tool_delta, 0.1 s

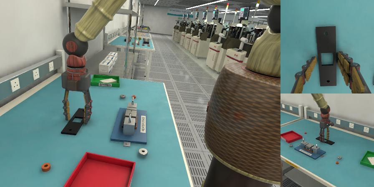R -208 385 629, 0 100 0, 100 0 -3, 64. Camera 1257, 4 38 92, 99 -11 0

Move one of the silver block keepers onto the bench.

R500501488
